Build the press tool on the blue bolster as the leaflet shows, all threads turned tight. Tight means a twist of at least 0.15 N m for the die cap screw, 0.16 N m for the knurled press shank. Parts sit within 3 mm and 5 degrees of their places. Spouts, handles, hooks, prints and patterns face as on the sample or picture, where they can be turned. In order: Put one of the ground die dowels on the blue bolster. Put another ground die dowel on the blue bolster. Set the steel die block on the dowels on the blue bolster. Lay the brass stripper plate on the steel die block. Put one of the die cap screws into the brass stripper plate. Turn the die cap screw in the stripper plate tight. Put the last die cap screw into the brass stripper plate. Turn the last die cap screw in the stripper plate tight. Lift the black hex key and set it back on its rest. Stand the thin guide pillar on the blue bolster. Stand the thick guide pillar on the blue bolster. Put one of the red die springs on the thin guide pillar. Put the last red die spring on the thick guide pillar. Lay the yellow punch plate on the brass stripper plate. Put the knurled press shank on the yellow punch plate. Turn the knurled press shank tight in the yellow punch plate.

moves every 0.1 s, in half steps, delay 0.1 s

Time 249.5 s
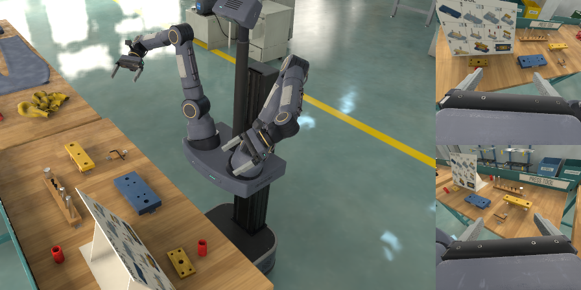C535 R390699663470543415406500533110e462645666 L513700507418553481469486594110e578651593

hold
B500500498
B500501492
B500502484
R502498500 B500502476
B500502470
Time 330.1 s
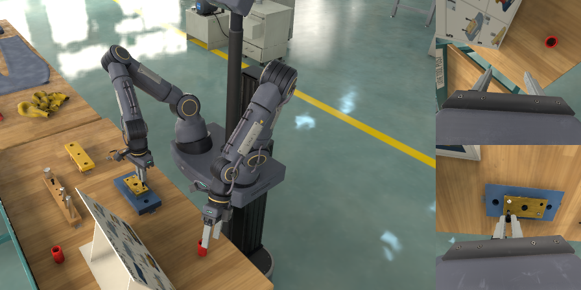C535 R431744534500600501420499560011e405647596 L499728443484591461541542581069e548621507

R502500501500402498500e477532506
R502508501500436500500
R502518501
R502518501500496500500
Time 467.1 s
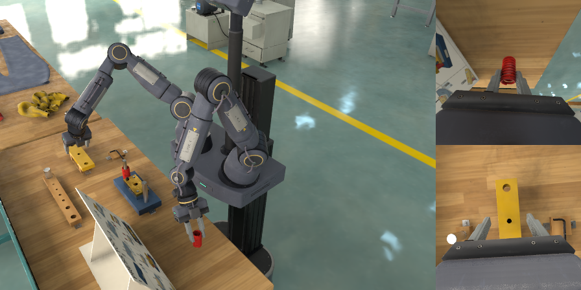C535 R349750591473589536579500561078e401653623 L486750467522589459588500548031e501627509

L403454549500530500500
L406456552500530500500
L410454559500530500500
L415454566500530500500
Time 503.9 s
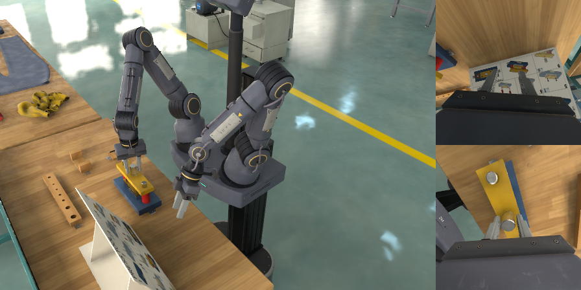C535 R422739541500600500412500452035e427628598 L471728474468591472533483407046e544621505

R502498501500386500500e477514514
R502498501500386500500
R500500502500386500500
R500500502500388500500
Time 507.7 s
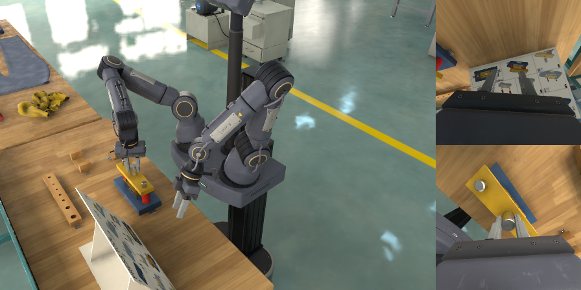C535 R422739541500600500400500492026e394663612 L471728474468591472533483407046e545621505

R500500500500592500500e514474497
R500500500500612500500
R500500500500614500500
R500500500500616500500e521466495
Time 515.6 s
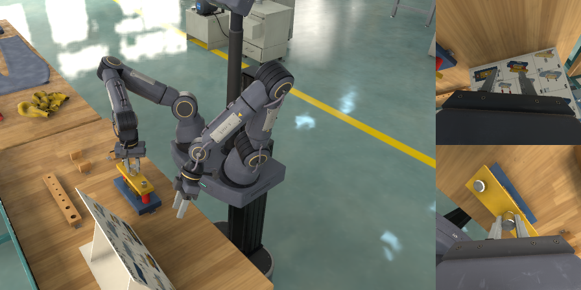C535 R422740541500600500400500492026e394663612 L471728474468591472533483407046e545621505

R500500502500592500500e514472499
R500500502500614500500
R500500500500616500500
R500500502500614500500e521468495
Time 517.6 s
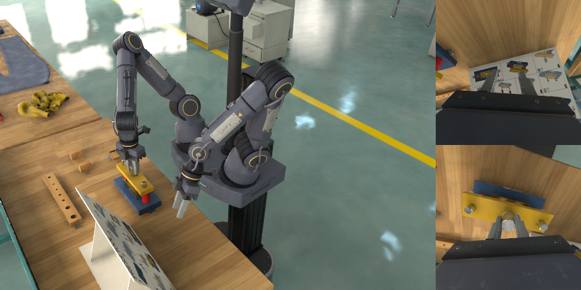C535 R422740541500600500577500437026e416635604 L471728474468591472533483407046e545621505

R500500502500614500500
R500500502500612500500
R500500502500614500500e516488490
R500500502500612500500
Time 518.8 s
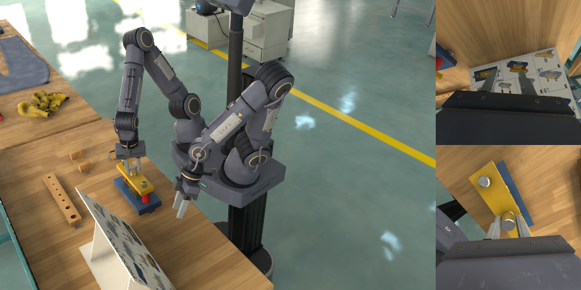C535 R422740541500600500402500480036e428628597 L471728474468591472533483407046e544621505

R502498501
hold
hold
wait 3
R502498501500458502500
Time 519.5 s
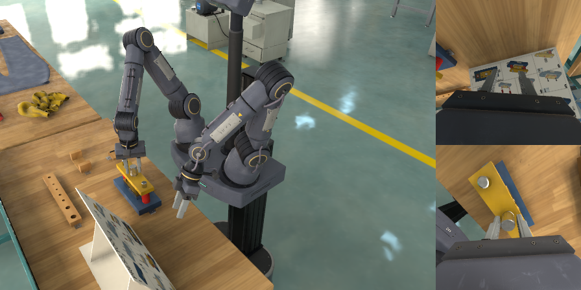C535 R422740541500600500402500480035e428628597 L471728474468591472533483407046e545621505

R502498501500416500500
R500500502500394500500
R500500502500394500500e476514512
R502500501500396500500
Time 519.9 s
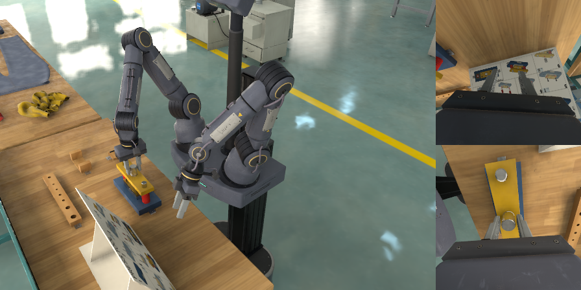C535 R422740541500600500423500436035e426629598 L471728474468591472533483407046e545621505

R500500502500396500500
R500498500500396500500
R502498501500396500500
R502498501500394500500e476514512
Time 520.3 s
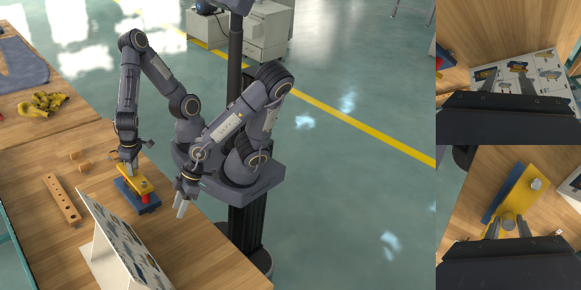C535 R422740541500600500488500401035e422631601 L471728474468591472533483407046e545621505

R500500502500394500500
R500500502500394500500
R502500501500394500500
R502498501500392500500
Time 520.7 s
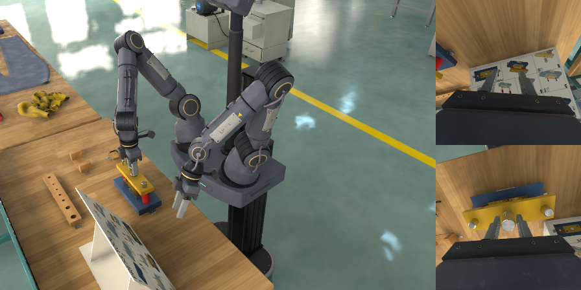C535 R422740541500600500560500420035e418634603 L471728474468591472533483407046e545621505

R500498502500394500500e476520510
R500498502500394500500
R500500500500396500500
R502500500500394500500
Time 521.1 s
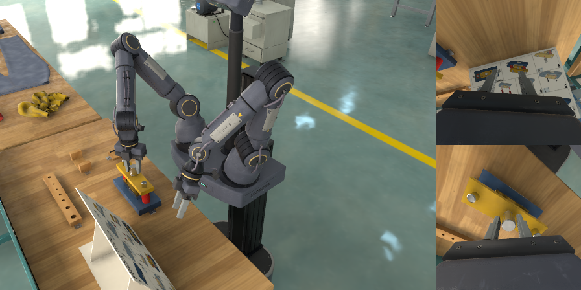C535 R422740541500600500599500484035e413637605 L471728474468591472533483407046e545621505

R502500501500392500500e474524511
R500498502500394502500
R500500502500394500500
R502498501500394500500e476528510
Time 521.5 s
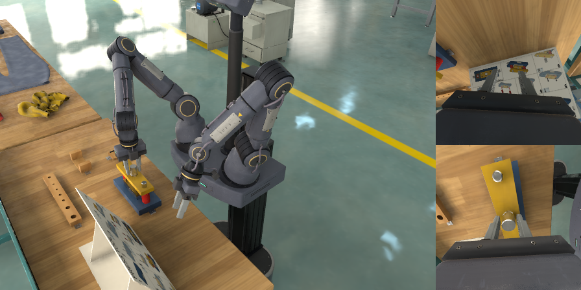C535 R422740541500600500582500557035e409642607 L471728474468591472533483407046e545621505

R502498501500402500500
R502500501498436500500
R500500502500474500500
hold
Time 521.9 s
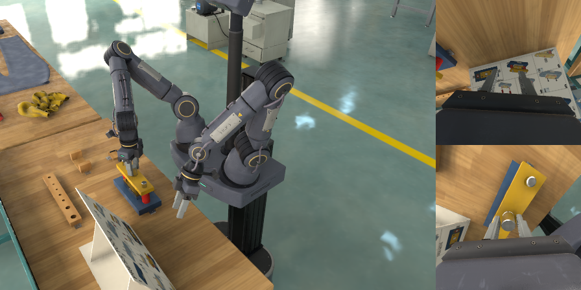C535 R422740541500600500531500595035e405647609 L471728474468591472533483407046e545621505

R502498500500500500465
hold
hold
hold
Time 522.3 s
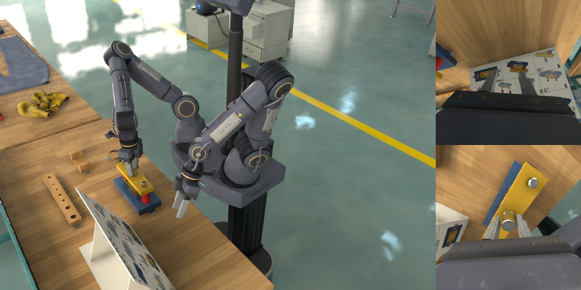C535 R422740541500600500529500596028e405647609 L471728474468591472533483407046e545621505

hold
hold
R500500502500544500500
R500500502500586500500
R500500502500606500500e520476491
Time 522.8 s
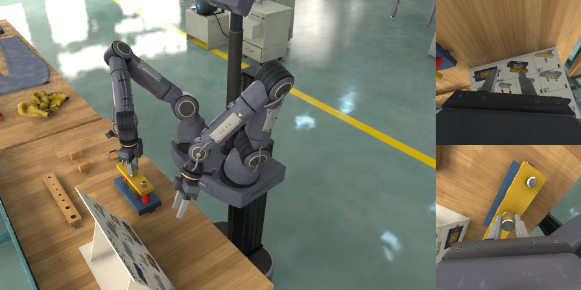C535 R422740541500600500539500592026e405646608 L471728474468591472533483407046e545621505

R500500502500610500500
R500500502500606500500
R500500500500608500500
R500500500500608500500e520482491
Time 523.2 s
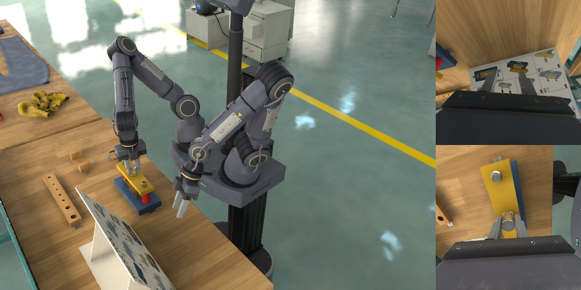C535 R422740541500600500592500539026e410640606 L471728474468591472533483407046e544621505

R500500500500610500500
R500500500500608500500
R500500502500606500500
R500500502500606500500e518486491
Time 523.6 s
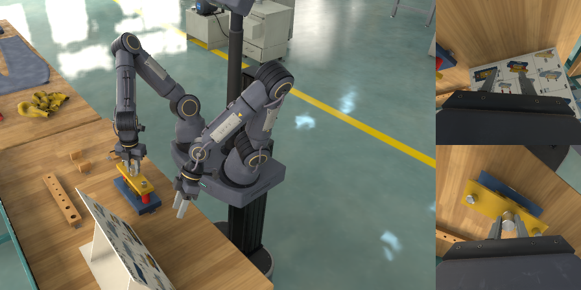C535 R422740541500600500593500463026e415636604 L471728474468591472533483407046e544621505

R500500502500606500500
R500500502500608500500
R500500502500608500500
R500500502500610500500e516490490
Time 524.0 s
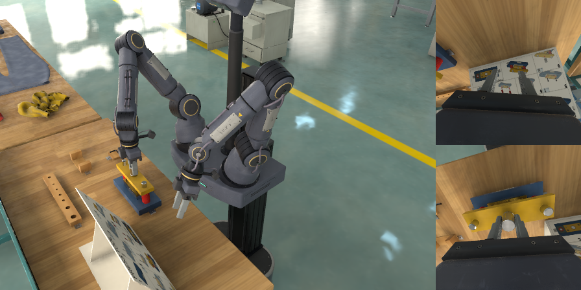C535 R422740541500600500541500409026e419633602 L471728474468591472533483407046e545621505

R500500502500610500500
R500500502500606500500
R500500502500608500500
R500500502500606500500
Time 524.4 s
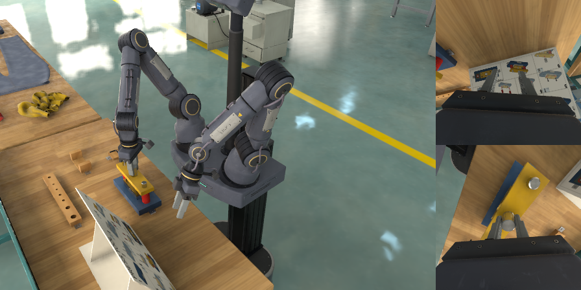C535 R422740541500600500464500407026e423630600 L471728474468591472533483407046e545621505

R500500502500606500500
R500500502500610500500e514492490
R500500502500602500500
R500500502500566500500
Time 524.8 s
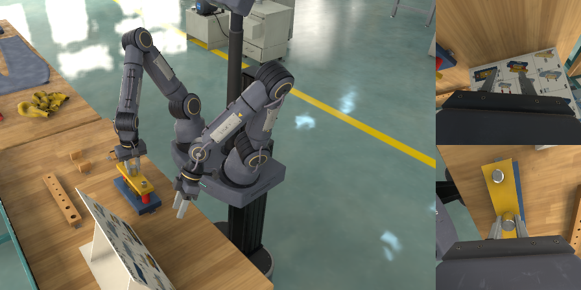C535 R422740541500600500409500458026e427628597 L471728474468591472533483407046e545621505

hold
hold
hold
R500498502500502500515
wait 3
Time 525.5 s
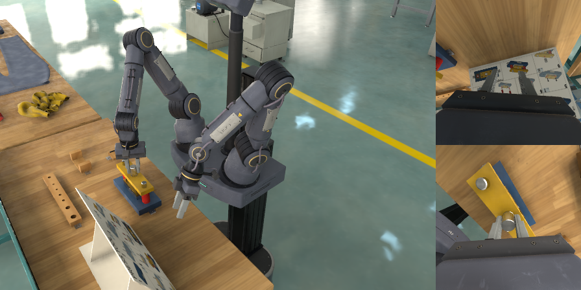C535 R422740541500600500401500485026e429628597 L471728474468591472533483407046e545621505

hold
hold
hold
hold
R502476501500492500500
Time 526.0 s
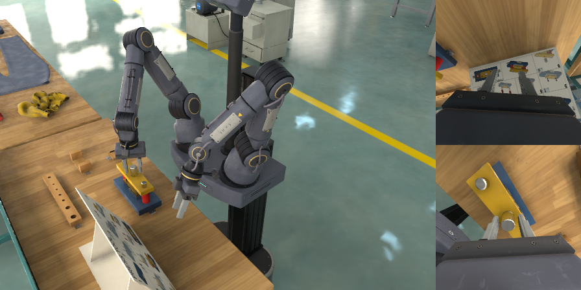C535 R422740541500600500401500486041e429627597 L471728474468591472533483407046e545621505

R500450502500486500500
R498422507498488500500
R494412518500494500529
R479428548500502500500
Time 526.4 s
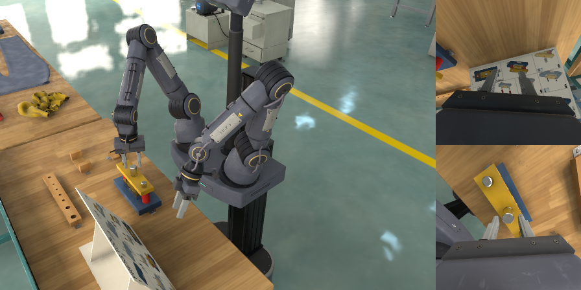C535 R421731541500600500402500479041e432625603 L471728474468591472533483407046e545621505

R462456579500508500500
R455476593500510500500
R459482584500508500500
R469486565502506500500
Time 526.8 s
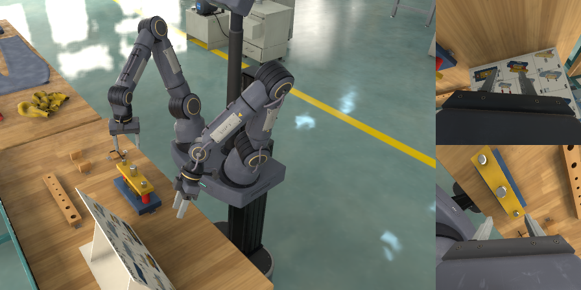C535 R416721552500600499402500482069e441622618 L471728474468591472533483407046e545621505

R478490546502504500500
R487494530
R493496520500502500500
hold
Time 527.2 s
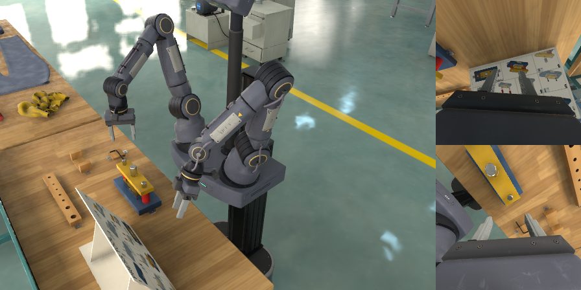C535 R410718565500600500401500485070e445622624 L471728474468591472533483407046e544621505

R501498504
hold
hold
hold
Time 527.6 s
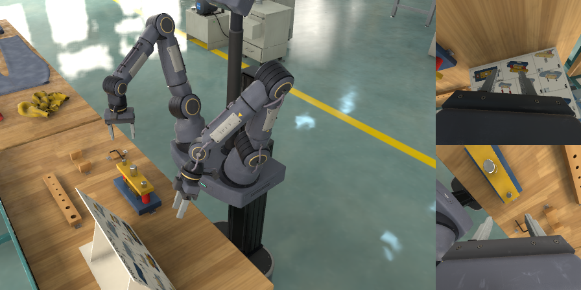C535 R409718566501600500401500486070e446622624 L471728474468591472533483407046e544621505

hold
hold
hold
hold
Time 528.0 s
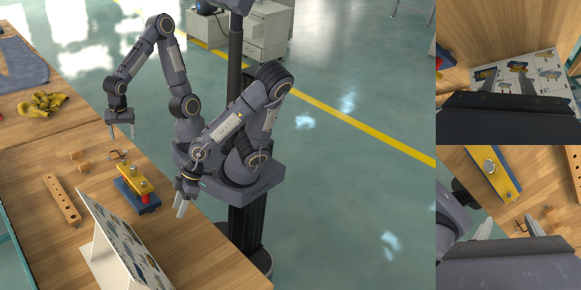C535 R409718566500600500401500486070e446622624 L471728474468591472533483407046e544621505

hold
hold
hold
hold
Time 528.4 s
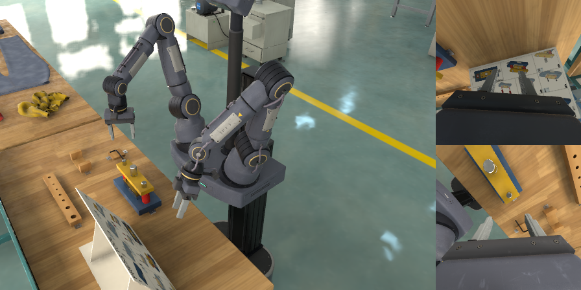C535 R409718566500600500401500486070e446622624 L471728474468591472533483407046e544621505

done
